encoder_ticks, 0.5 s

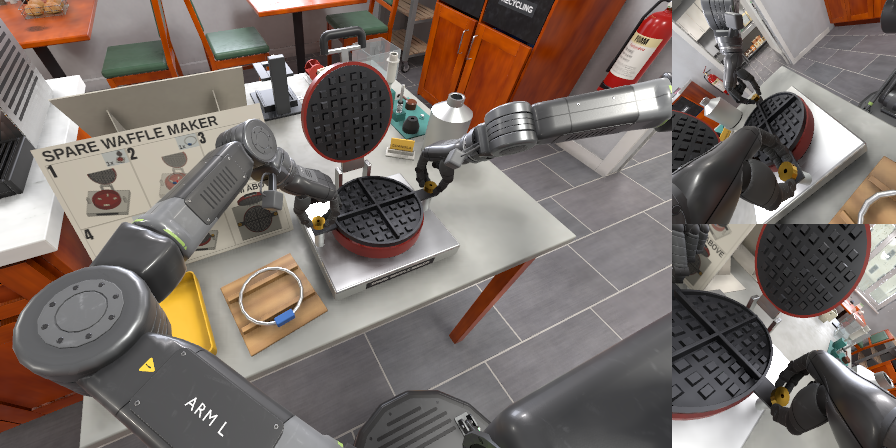R joints 125 42 -117 113 70 -56 67, 530 -143 902, -1 -1 -100, 98 20 -1, 20, tips 15 29 124, 24 64 126, 6 64 125, -10 40 61, -20 39 55. L joints 109 40 -100 82 129 -68 -61, 531 135 901, 0 2 -100, 10 100 2, 20, tips 14 -30 124, 24 -65 125, 6 -65 125, -10 -40 61, -21 -39 56. Torso joints 193. Base. Camera 133 266 1394, 59 -25 -77, -39 -92 0
3475,2531,713,3334,2848,1406,2811,20,15,29,124,24,64,126,6,64,125,-10,40,61,-20,39,55,3286,2502,907,2980,3521,1276,1350,20,14,-30,124,24,-65,125,6,-65,125,-10,-40,61,-21,-39,56,193,0,0,2048

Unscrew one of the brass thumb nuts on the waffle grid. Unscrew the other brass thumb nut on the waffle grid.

3370,2604,824,3207,3231,1517,1981,4,16,45,119,23,54,123,5,56,122,-9,41,58,-21,40,53,3466,2563,693,3222,3255,1596,2037,5,17,-45,119,23,-58,123,6,-57,122,-10,-41,58,-21,-40,53,192,0,0,2048
